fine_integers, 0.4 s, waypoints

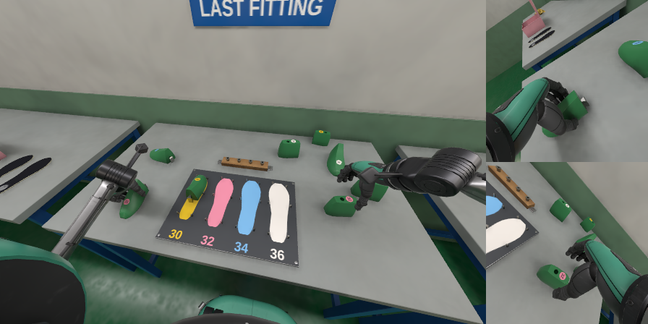R 448 -228 963, -1 0 -100, 98 22 0, 80, tips 15 -1 125, 21 94 126, 4 94 126, -13 95 121, -28 96 107. L 376 470 877, 21 -1 -98, -7 -100 0, 45, tips 16 -16 124, 21 -76 125, 4 -77 125, -12 -77 122, -28 -75 109. Base. Camera 115 16 1355, 70 15 -69, 19 -98 -1
44814,-22822,96318,-19565,-24513,31,8020,1496,-130,12461,2071,9375,12581,371,9404,12555,-1258,9492,12145,-2760,9597,10656,37590,47024,87749,31191,-1075,3247,4543,1611,-1620,12398,2086,-7585,12507,417,-7740,12488,-1249,-7666,12189,-2760,-7452,10930,0,0,0

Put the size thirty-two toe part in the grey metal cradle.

44809,-22817,96323,-19565,-24514,32,8020,1502,-122,12463,2068,9392,12579,375,9420,12556,-1250,9437,12207,-2746,9612,10693,37596,47042,88706,31185,-1064,3249,2951,1616,-4670,11631,2093,-5889,12207,415,-6743,12287,-1238,-7255,12082,-2760,-7252,10930,0,-1,1
